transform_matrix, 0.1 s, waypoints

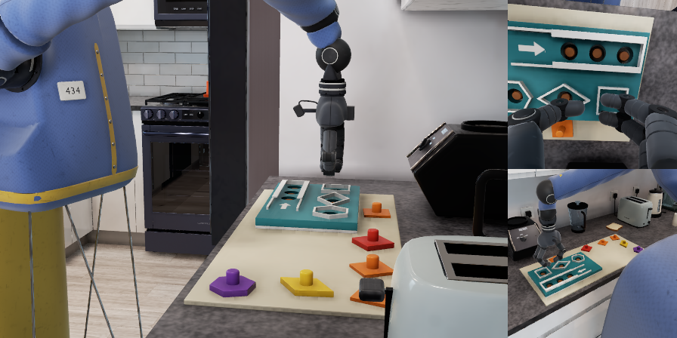R 663 224 82, -1 3 -100, -31 95 3, 22, tips 0 -23 159, 15 21 160, -15 21 160. Camera 1177 -1112 370, -46 87 -19, 88 47 0
matrix: -0.951 -0.310 -0.011 0.663 -0.310 0.950 0.030 0.224 0.001 0.032 -0.999 0.082; gripper: 0.022; thumb: 0.000 -0.023 0.159; index: 0.015 0.021 0.160; middle: -0.015 0.021 0.160

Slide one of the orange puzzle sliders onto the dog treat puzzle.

matrix: -0.953 -0.303 0.005 0.735 -0.303 0.953 0.008 0.201 -0.007 0.006 -1.000 0.079
